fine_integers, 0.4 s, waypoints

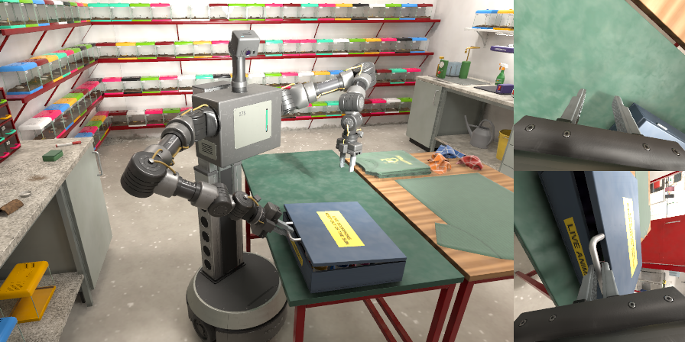R 493 -187 117, 47 67 -58, 32 48 82, 10. L 408 307 177, 1 0 -100, 97 -25 1, 46. Base. Camera 1116 -957 799, -64 64 -42, 71 71 0
49251,-18720,11667,7597,24523,12650,984,40814,30681,17726,24794,19197,42,4632,0,0,0

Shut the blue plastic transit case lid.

49283,-18970,11251,7751,24432,12775,711,40799,30621,17745,24798,19199,49,4632,-2,0,-4
